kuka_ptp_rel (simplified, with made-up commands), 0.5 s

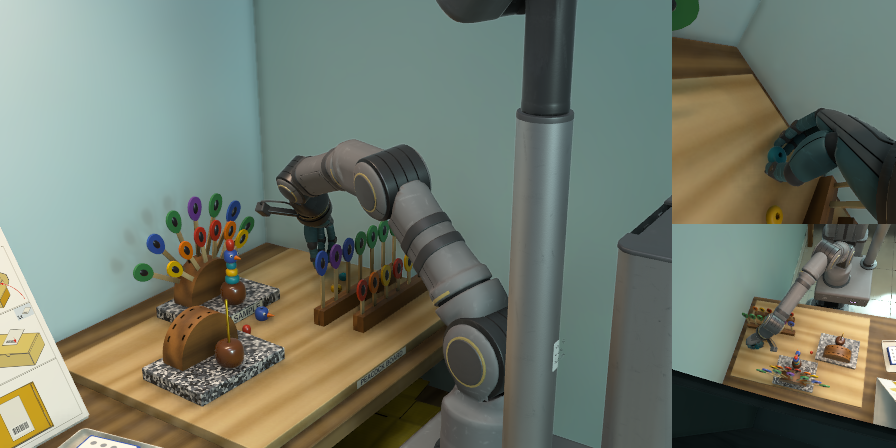R joints 15 42 -13 70 -27 48 67, 562 -293 60, 1 0 -100, 26 -97 0, 20, tips 13 23 104, 18 55 105, 3 56 105. Torso joints 473. Base. Camera -407 950 717, 56 -75 -35, -81 -59 -2

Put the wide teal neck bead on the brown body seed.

PTP_REL {A1 -13.21, A2 -14.09, A3 -1.84, A4 14.07, A5 -4.60, A6 5.98, A7 10.01}
GRIP(5.0)
